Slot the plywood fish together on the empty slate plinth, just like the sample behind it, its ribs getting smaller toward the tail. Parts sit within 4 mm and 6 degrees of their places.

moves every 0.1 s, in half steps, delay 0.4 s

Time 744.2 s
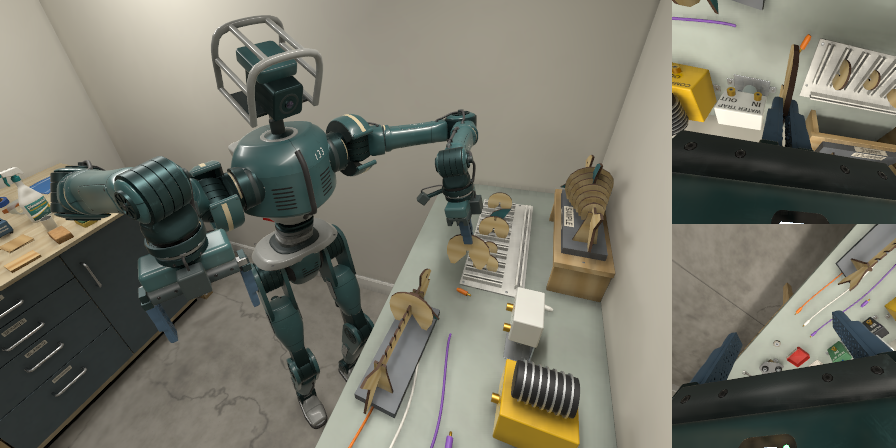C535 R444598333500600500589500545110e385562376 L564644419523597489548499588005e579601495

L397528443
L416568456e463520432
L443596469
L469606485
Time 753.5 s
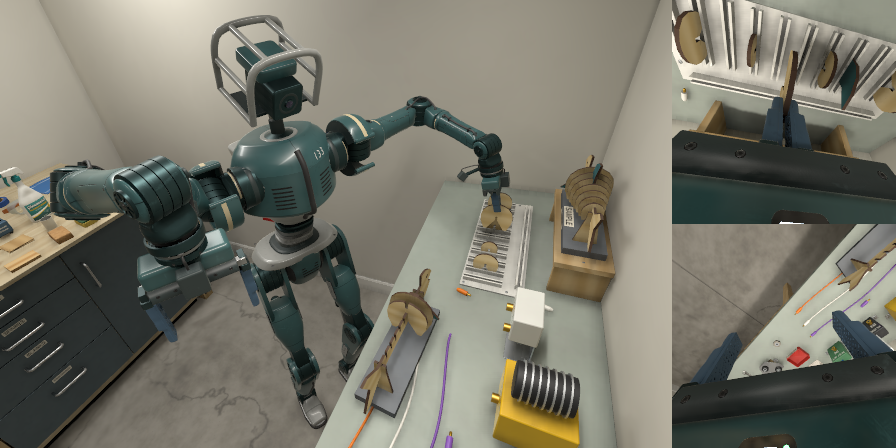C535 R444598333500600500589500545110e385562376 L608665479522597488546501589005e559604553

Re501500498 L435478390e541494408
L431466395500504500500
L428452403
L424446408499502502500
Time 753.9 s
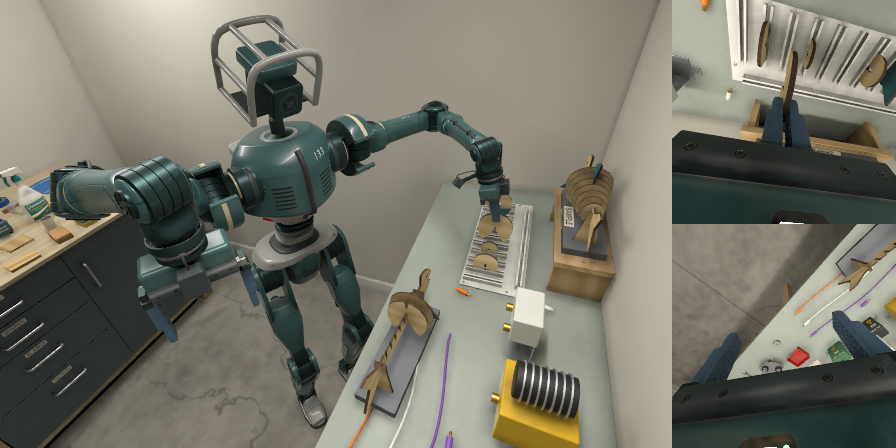C535 R444598333500600500589500545110e385562376 L597659455522597489546500589005e570605538

L423442411497502501500
L422442415e504468398
L417446418500504500500
L412448420
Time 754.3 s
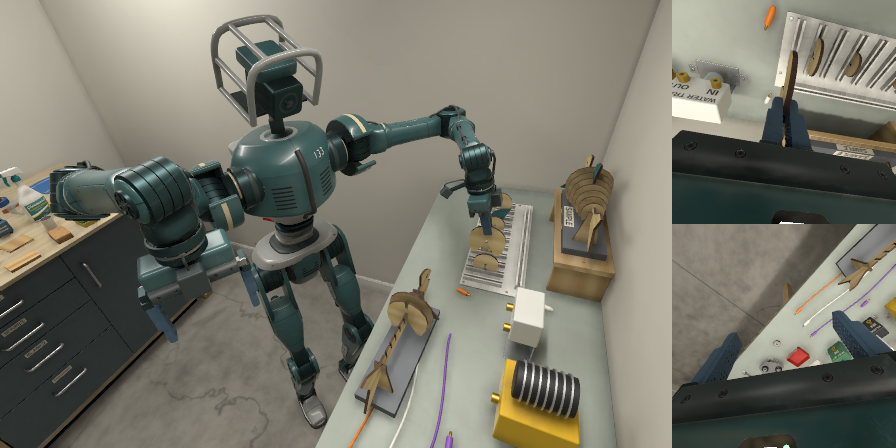C535 R444598333500600500589500545110e385562376 L582650433523597489548499588005e578604518

L405460422
L398472422500504500500
L394490427e463480396
L391504430e455484399
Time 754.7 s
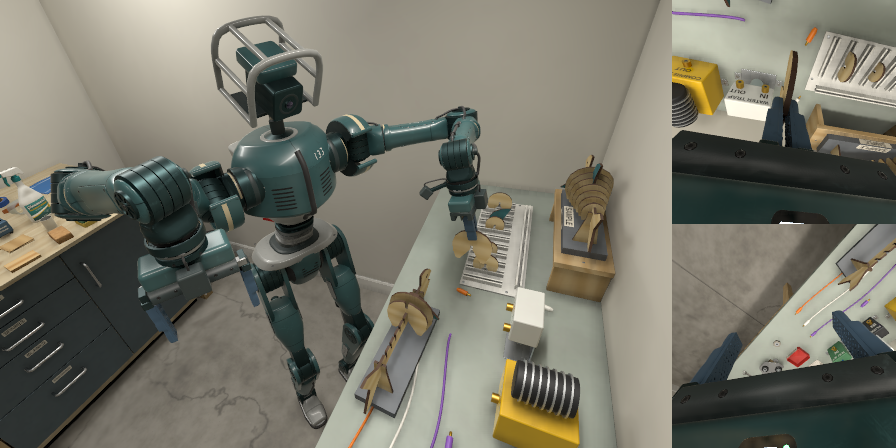C535 R444598333500600500589500545110e385562376 L564638416523597488550499587005e579598495

L393524437e449498404
L397546444e450514414
L416572456497502501500e456530432
L437592469e467542450
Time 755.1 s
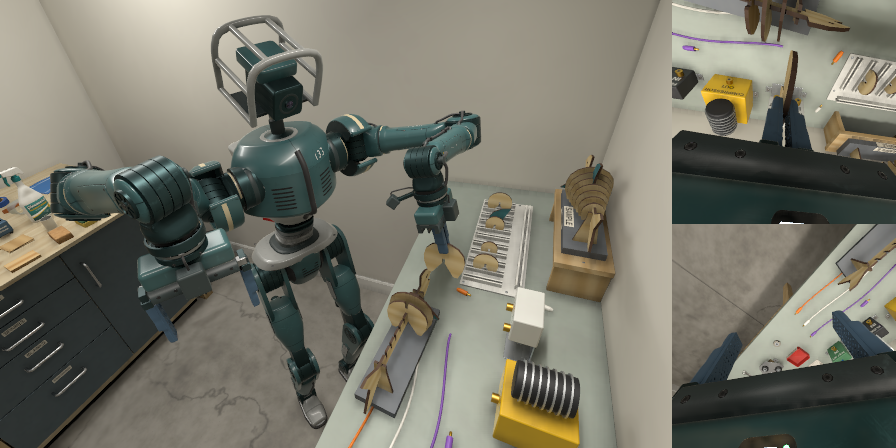C535 R444598333500600500589500545110e385562376 L542634399523597488551499586005e573593471

L465596484
L487586495
L497566501
L500540500
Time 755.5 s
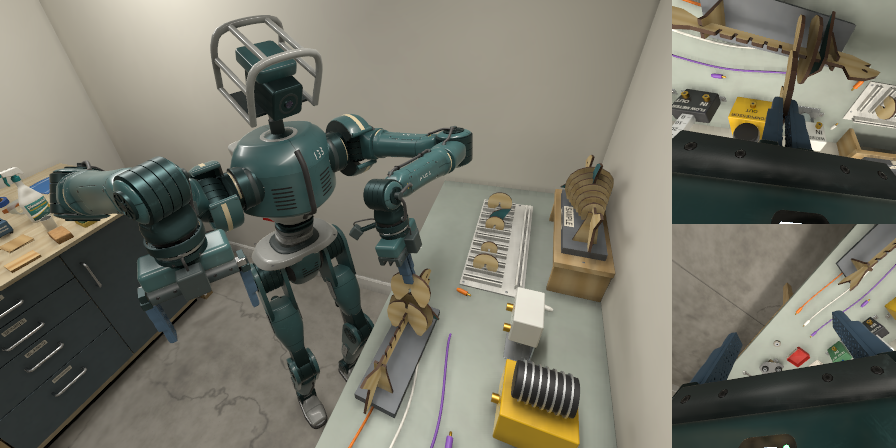C535 R444598332500600500589500545110e385562376 L522645389523597487551499586005e562595452

L500518500
hold
L502500501
hold
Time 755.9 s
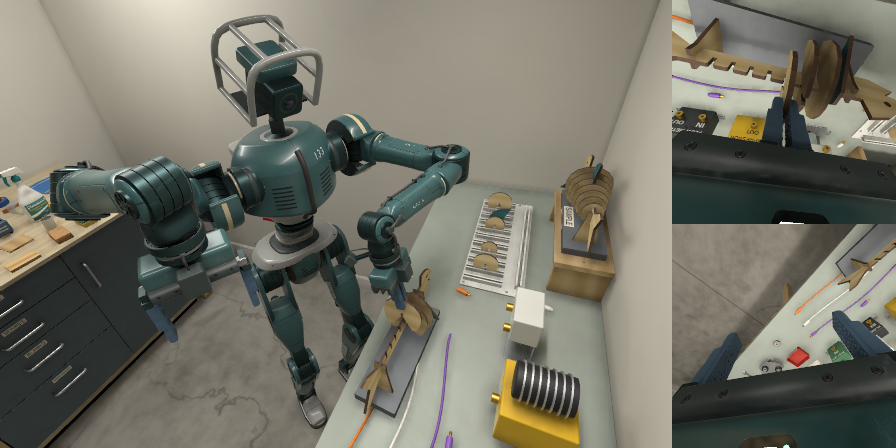C535 R444598333500600500589500545110e385562376 L519662387522597487552500586005e560604449

hold
hold
L500502500
L500506500
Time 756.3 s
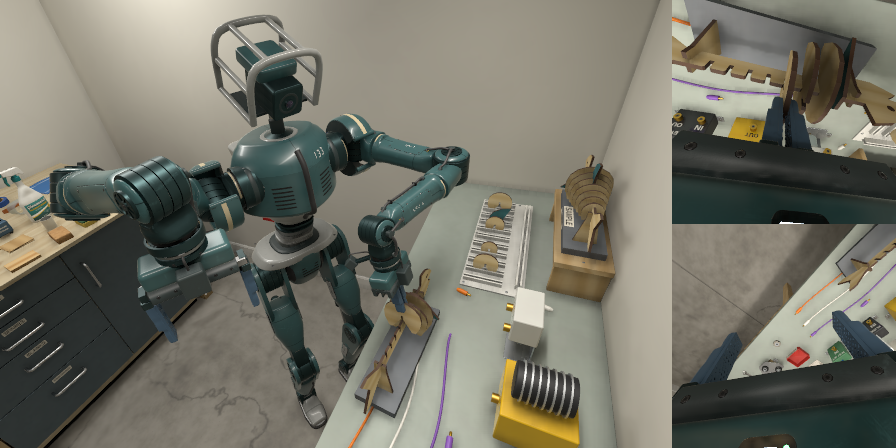C535 R444598333500600500589500545110e385562376 L519663387522597487552500586005e560606449

L500510500
L500512500
L500512500
L500510500
L500510500
L500512500
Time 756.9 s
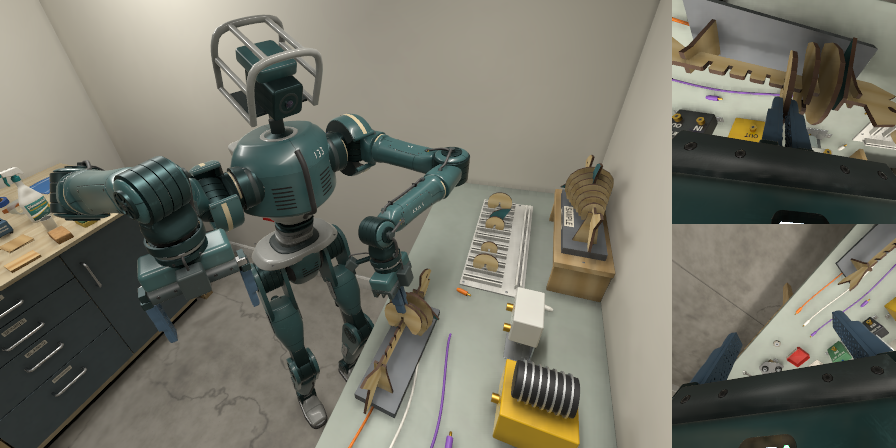C535 R444598333500600500589500545110e385562376 L519664387522597487552500586005e560606449

L500512500
L500510500
L500510500
L500510500
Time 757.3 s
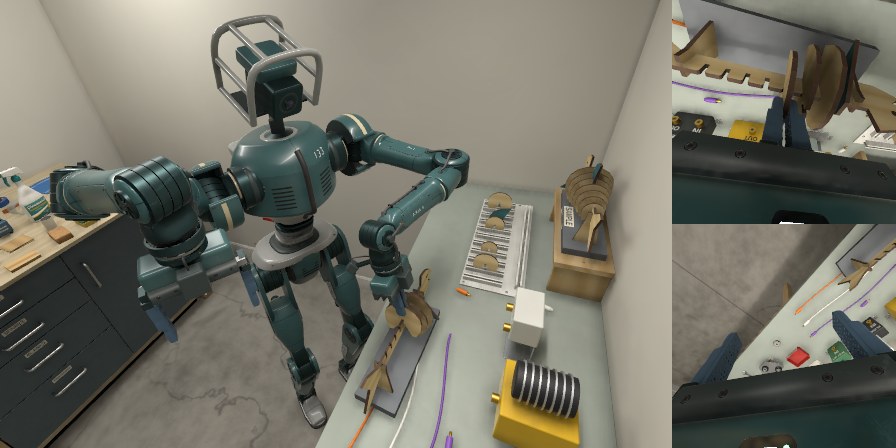C535 R444598333500600500589500545110e385562376 L519666387522597487552500586005e560608449

L500510500
L500512500
L500510500
hold
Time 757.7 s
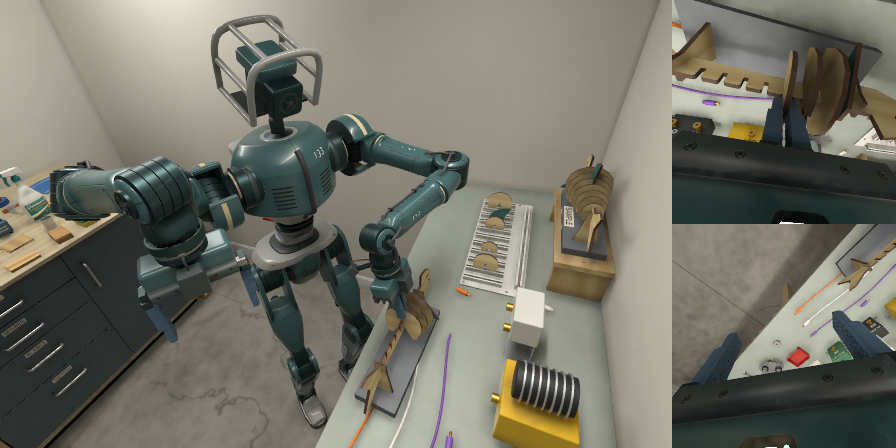C535 R444598333500600500589500545110e385562376 L519669387522597487552500586005e560609449

hold
L502500501502500501511
hold
hold
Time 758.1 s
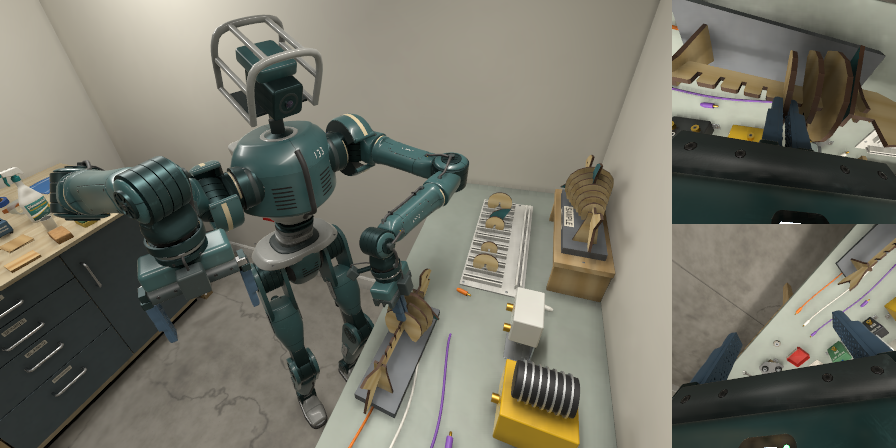C535 R444598333500600500589500545110e385562376 L519671387522597487552500586005e560610449

hold
hold
hold
L500484500e499484497
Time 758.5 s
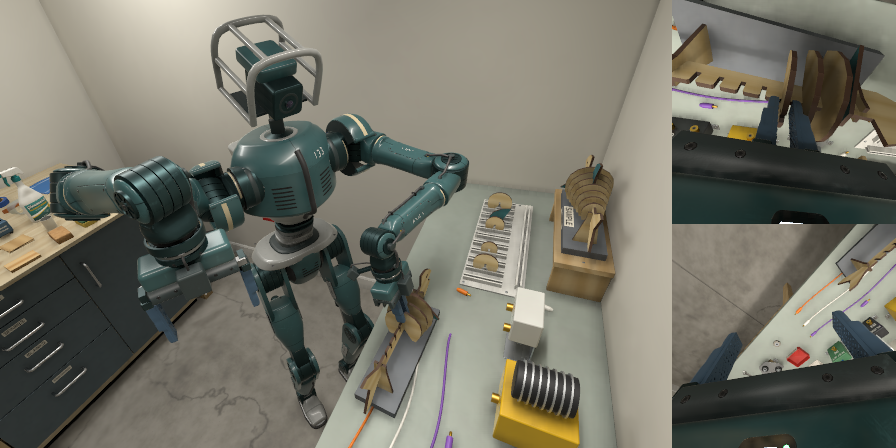C535 R444598333500600500589500545110e385562376 L519671387522597487552499586016e560610449

L500464500500500500508
L504434501
L514410503
L542402506
L571410514
L600430523e540464561
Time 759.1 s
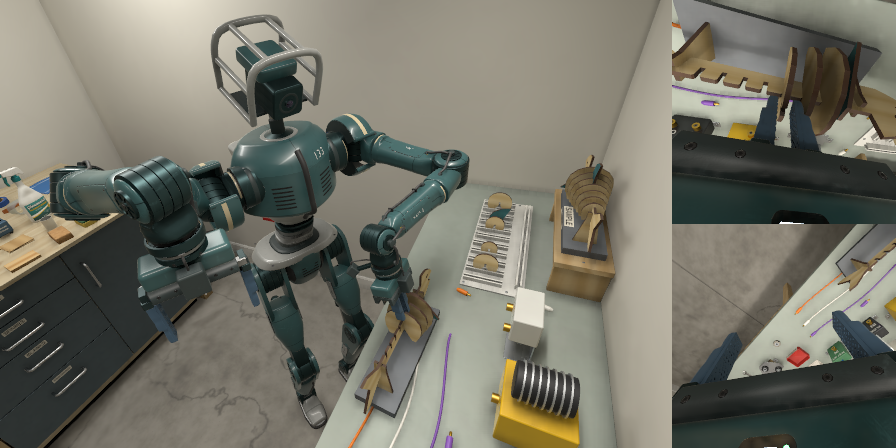C535 R444598333500600500589500545110e385562376 L519667387522597487552499586018e560607449

L617454529e546478575
L625478536e545496582
L626492540499498497500e539502582
L626504546
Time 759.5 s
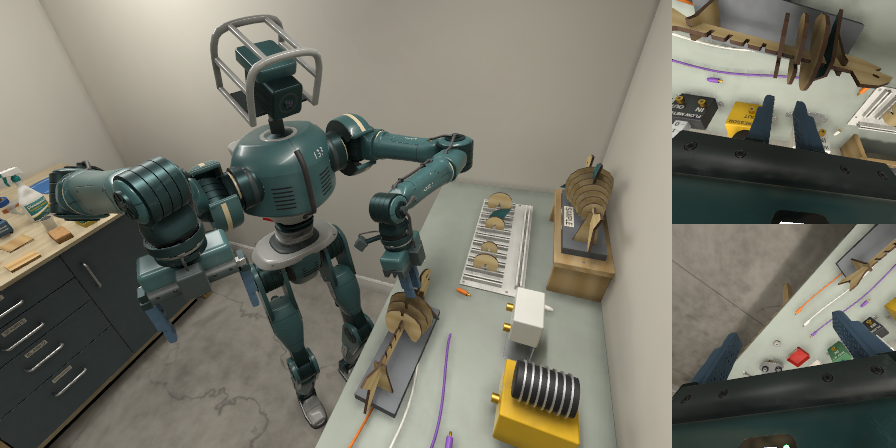C535 R444598333501600500589500545110e385562376 L528648389522597487552499586024e564599454

L624510552500498500500
L619516559
L615520564501498498500
L611522571501498498500e512512581
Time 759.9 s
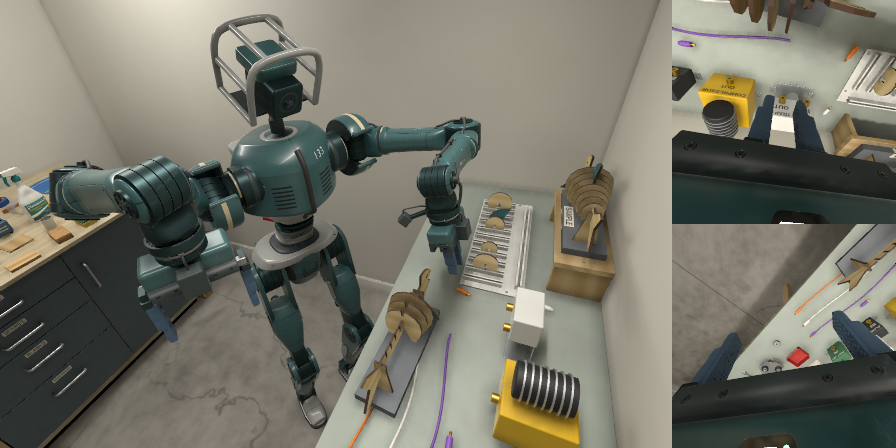C535 R444598333501600500589500545110e385562376 L554642396522597487551500586024e573596471

L606526578500496500500e507508583
L600528584
L595532591
L587534596501498498500
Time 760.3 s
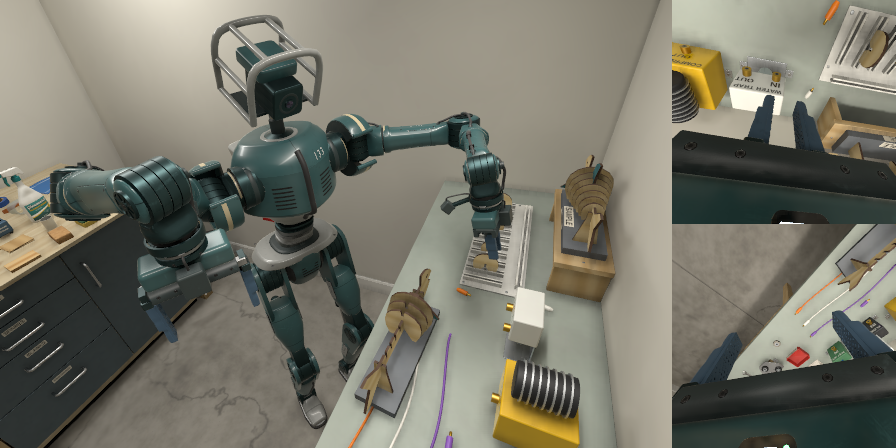C535 R444598333501600500589500545110e385562376 L579645408522597487551500586024e579600489

L579534600
L572532604500498500500
L567534611500498500500
L557534615500498500500
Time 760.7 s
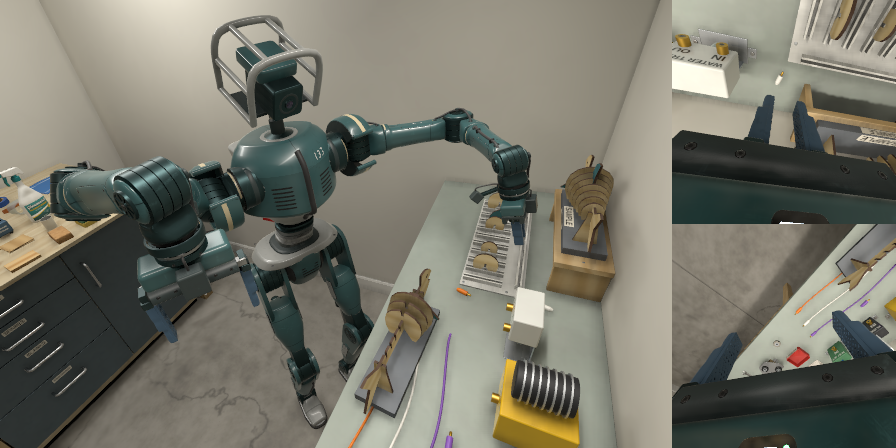C535 R444598333500600500589500545110e385562376 L601651425522597487549500587024e579603507

L550534617500498500500
L545532624
L538530626500498500500
L531526630
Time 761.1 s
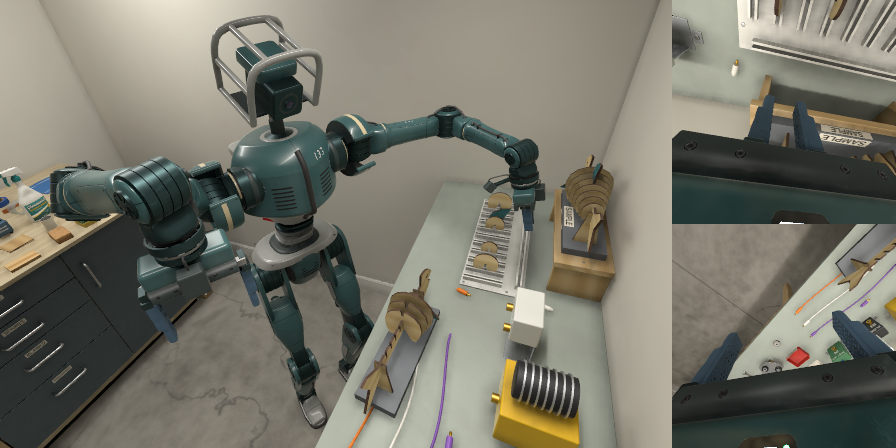C535 R444598333501600500589500545110e385562376 L617658448522597487548500588024e576606525

L522524629502498501500
Re501500498 L517520631503498499500e456498559
L514514630501498498500e453500555
L507510630e454500552
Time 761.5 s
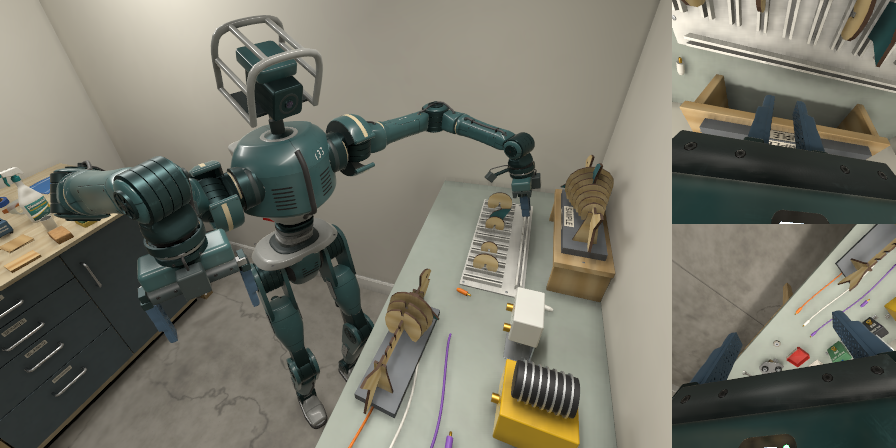C535 R444598333501600500589500545110e385562376 L627665474522597487547501588024e569606540

L502508626
L499514606
L497522580
L498528542
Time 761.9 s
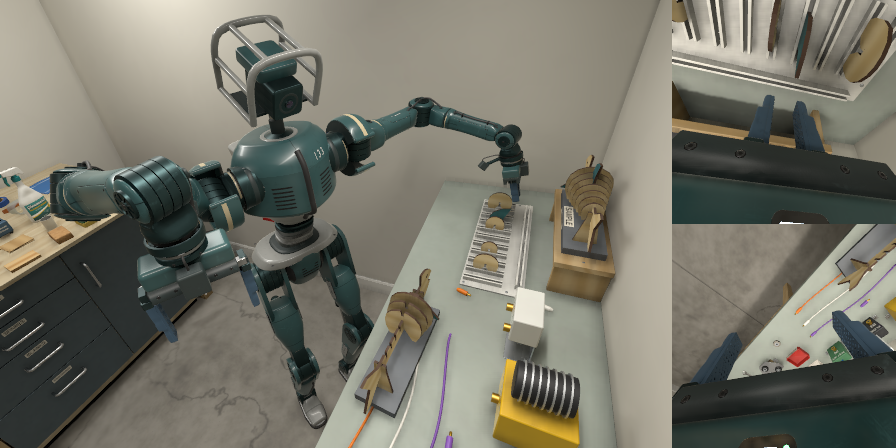C535 R444598333500600500589500545110e385562376 L631669498522597488546500589024e559605553

L501528515
L500518500
L500506500
hold
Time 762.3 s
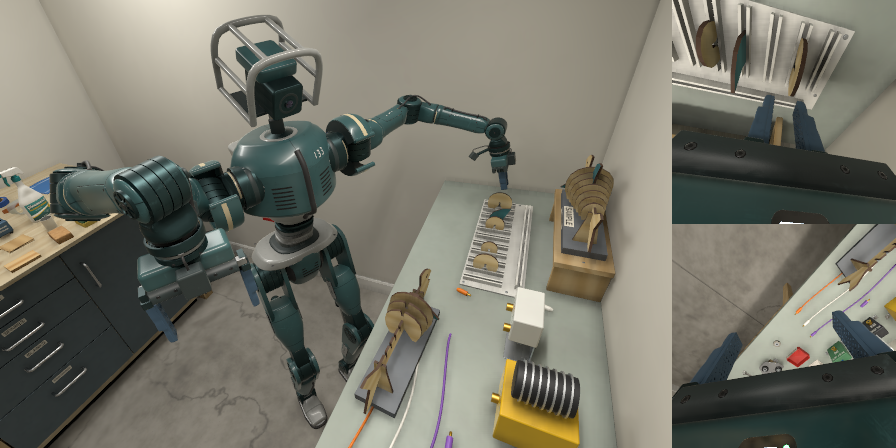C535 R444598333500600500589500545110e385562376 L632673524522597488546501589024e551604560

L500500500
hold
L501508498
L500518500
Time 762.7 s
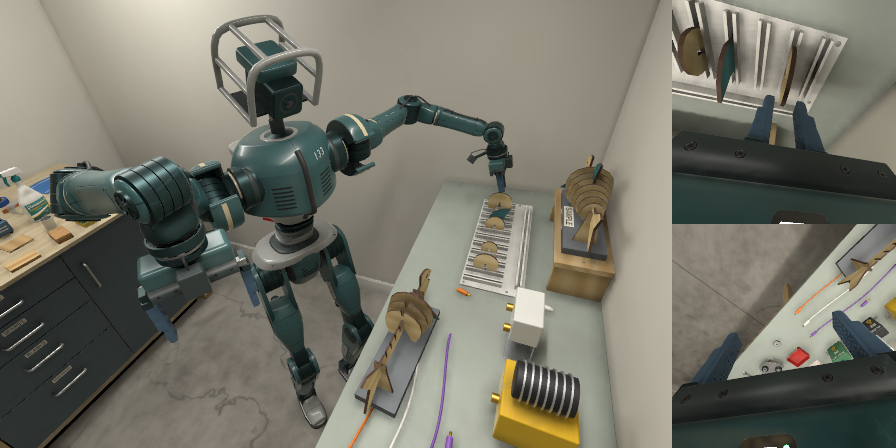C535 R444598333500600500589500545110e385562376 L632677526522597488546501589024e551604560

L500530500
L500538500500500500491
L500534500
L499522502
L500510500
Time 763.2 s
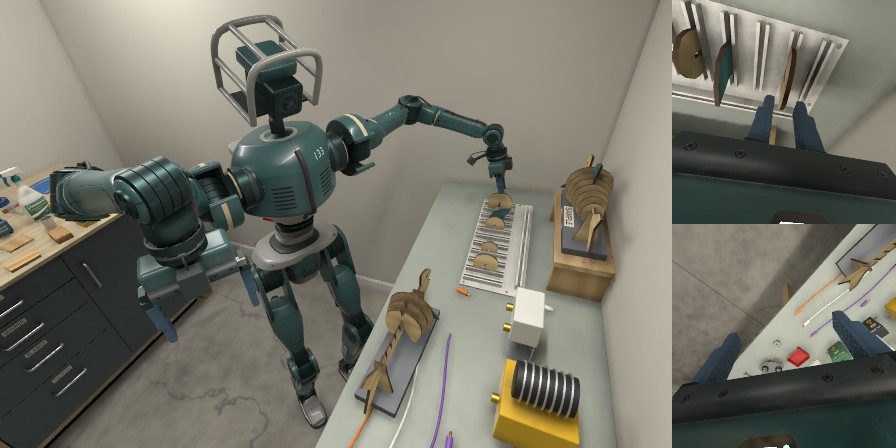C535 R444598333500600500589500545110e385562376 L632679526522597488546501589024e552605560

hold
hold
L500500500500500500485
hold
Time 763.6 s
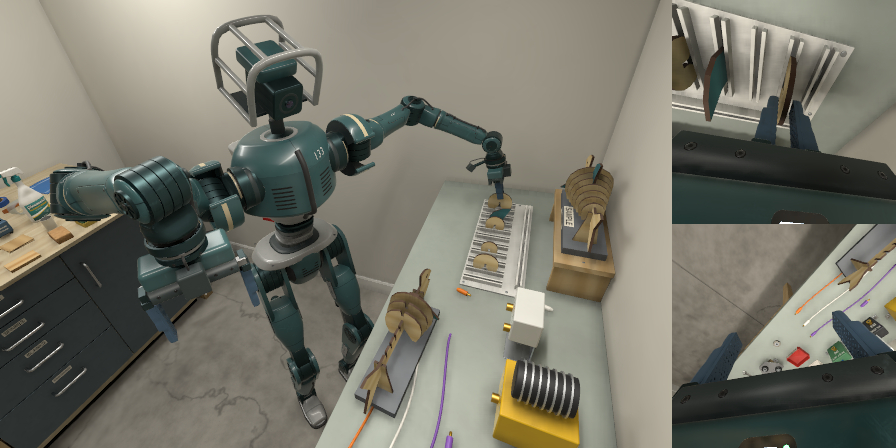C535 R444598333500600500589500545110e385562376 L632685526522597488546501589015e553605559

L500502500
hold
hold
hold
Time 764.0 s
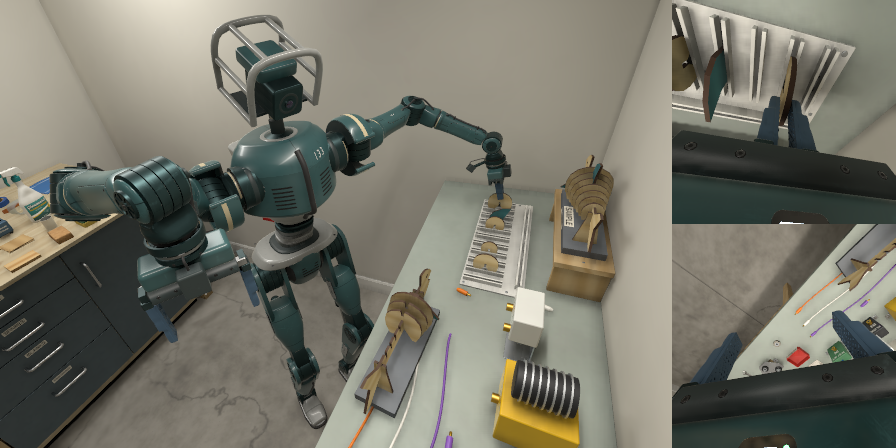C535 R444598333500600500589500545110e385562376 L632686526522597488546501589007e554605559

L500486500
L500466500
L498436489e488500511
L495412473e486502510
L490408445
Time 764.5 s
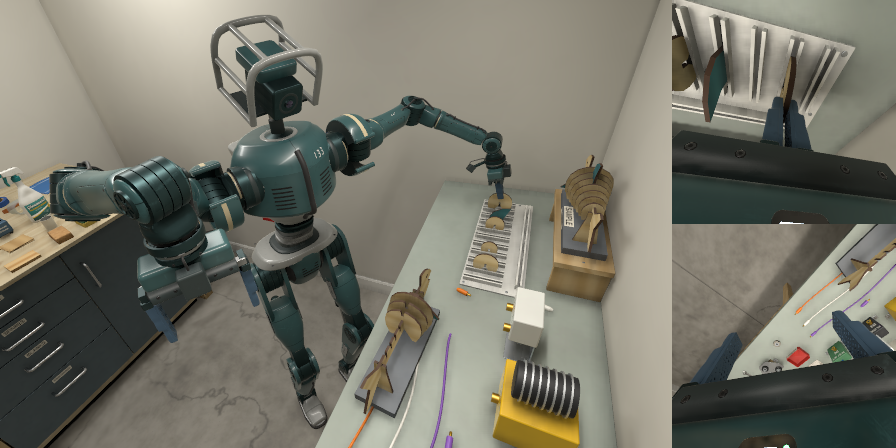C535 R444598333500600500589500545110e385562376 L632686526522597488546501589005e554605558

L484416414
L475442390
L469466377
L462482372
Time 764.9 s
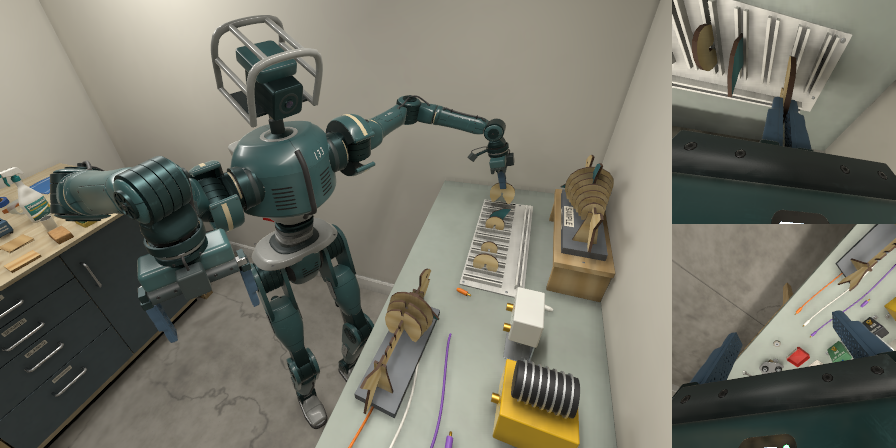C535 R444598333500600500589500545110e385562376 L631671522523597488546501589005e551605561

L459490371
L453492373499502502500
L449488374
L443480378498502499500
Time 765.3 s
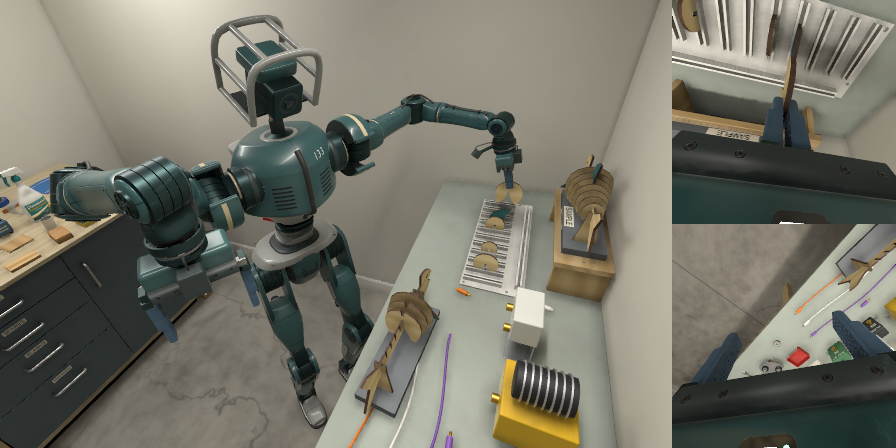C535 R444598333500600500589500545110e385562376 L625659498523597488546500589005e555604557

L440476381498502499500
L436472386
L434470388500504500500
Re500500500 L429468390e534492415
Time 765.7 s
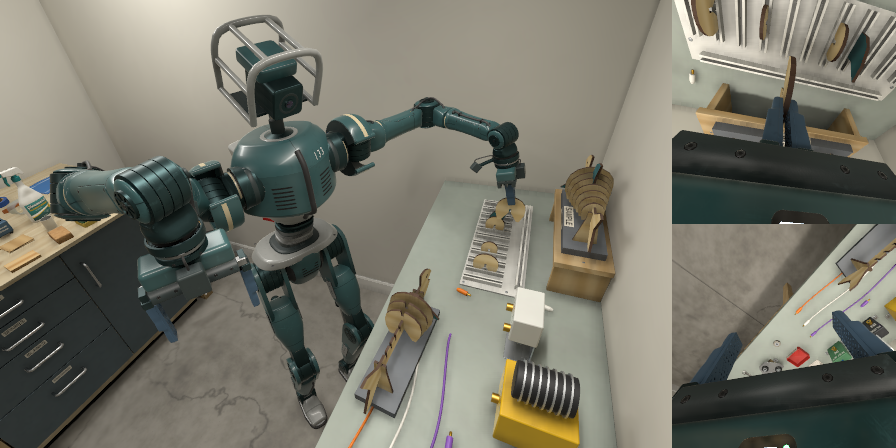C535 R444598333500600500589500545110e385562376 L614657472522597489546500589005e565604546

L423466394
L420464397500502500500
L414468400
L411468405497502501500
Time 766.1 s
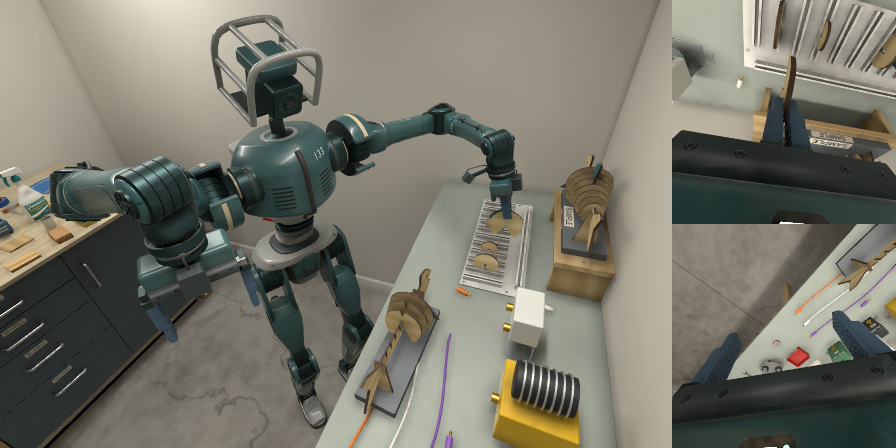C535 R444598333500600500589500545110e385562376 L600651447523597488548500588005e574606531

L405470407497502501500e502480397
L402472410500504500500
L399476414
L395482419
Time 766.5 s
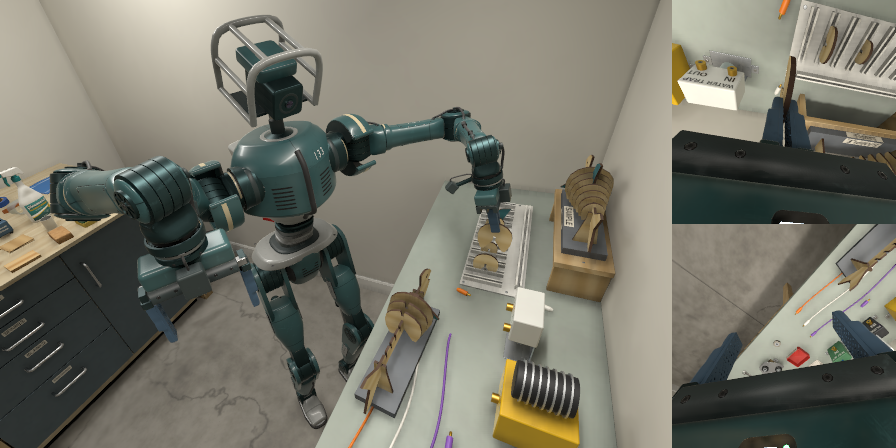C535 R444598333500600500589500545110e385562376 L583643426523597488549499587005e579603509

L392486422499502502500e468484393
L388492427e458480396
L387502430
L385516434
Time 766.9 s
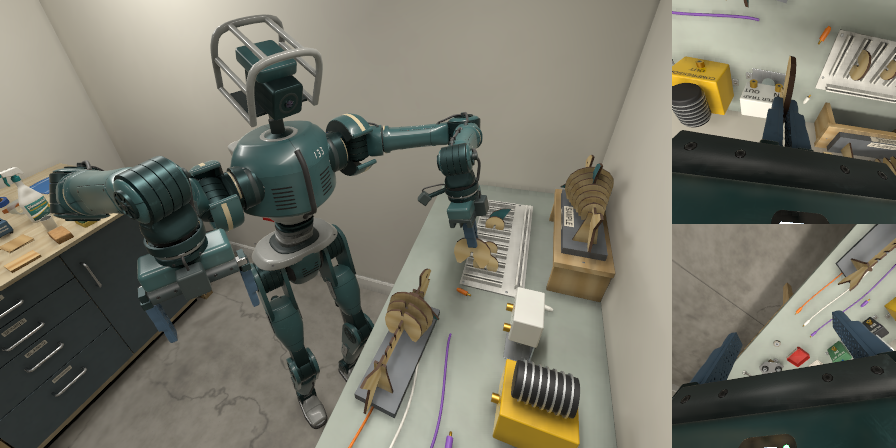C535 R444598333500600500589500545110e385562376 L561638407523597488550499586005e578599486

L388534439
L401560450498502499500
L420582463
L452590479e473538469
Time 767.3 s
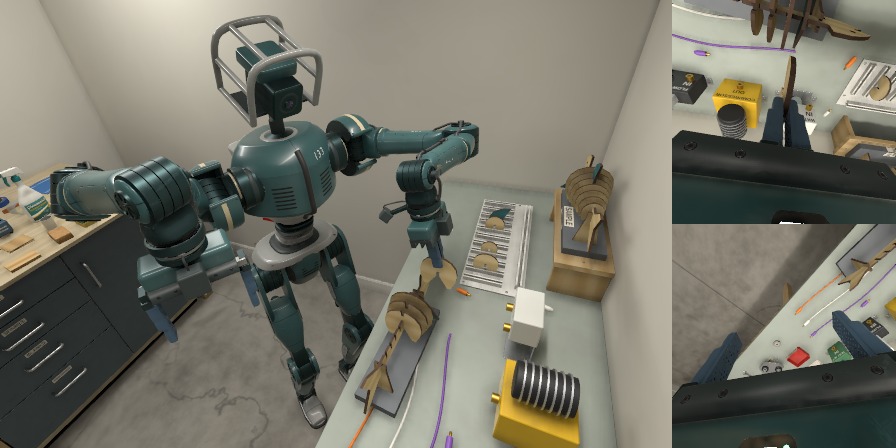C535 R444598333500600500589500545110e385562376 L537637392523597488551499586005e569596463

L478588490
L494568498
L500542500
L500520500
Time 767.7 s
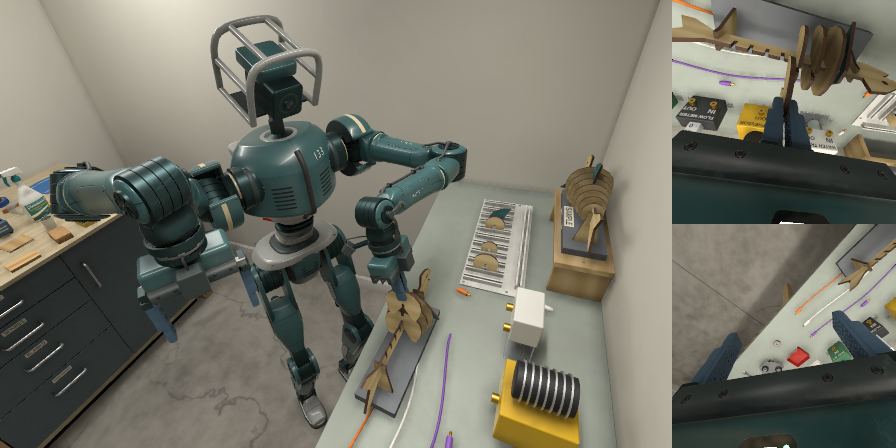C535 R444598332500600500589500545110e385562376 L518651382523596487551499586005e557601446

hold
hold
hold
L500502500
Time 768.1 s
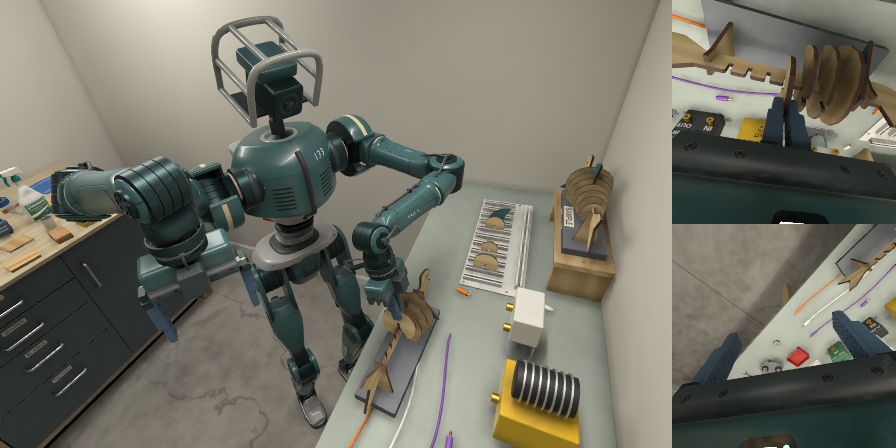C535 R444598333500600500589500545110e385562376 L516664382523596487552499586005e555608444

L500506500
L500510500
L500510500
L500512500
L499512502
L499512502
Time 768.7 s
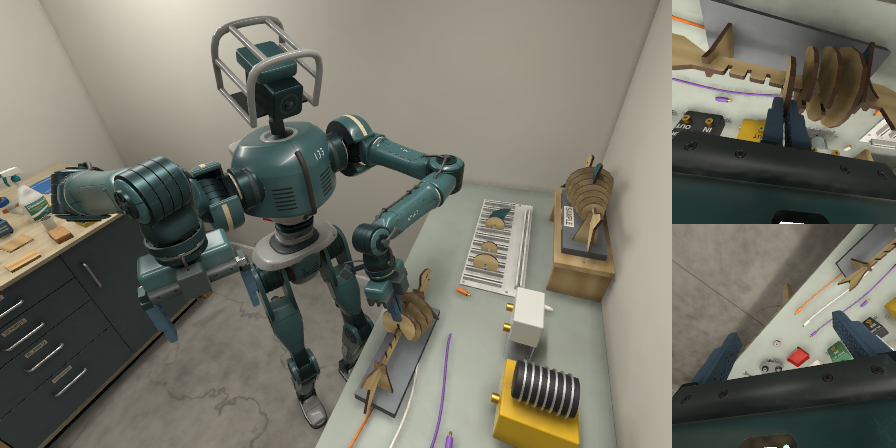C535 R444598333500600500589500545110e385562376 L516664382523596487552499586005e555609444

L500512500
L500512500
L500512500
L500510500
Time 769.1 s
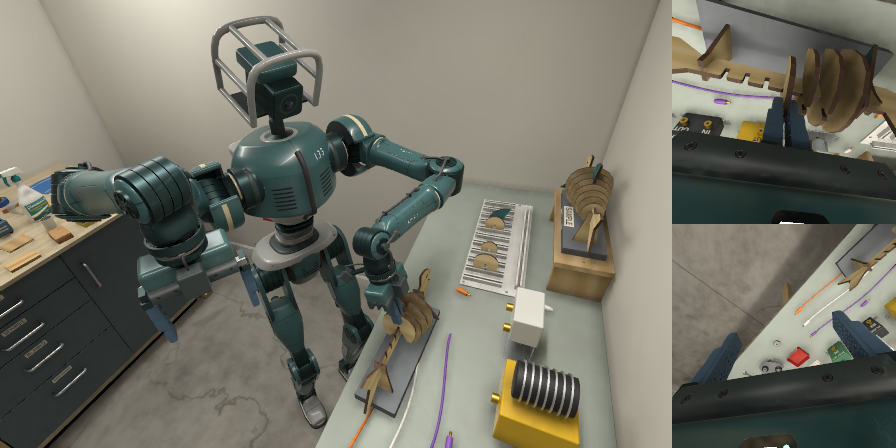C535 R444598333500600500589500545110e385562376 L516667382523596487552499586005e555610444

L500510500
L500510500
L500512500
L500510500
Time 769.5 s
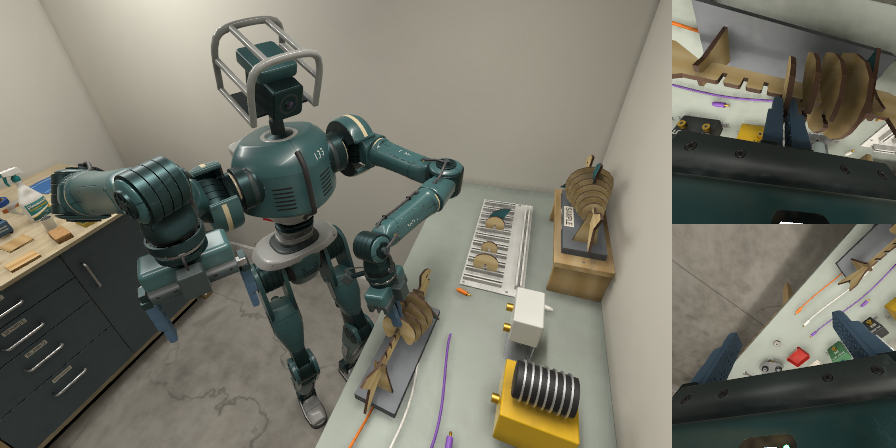C535 R444598333500600500589500545110e385562376 L516669382523596487552500586005e555612444

hold
hold
L500500500502500501512
L500498500
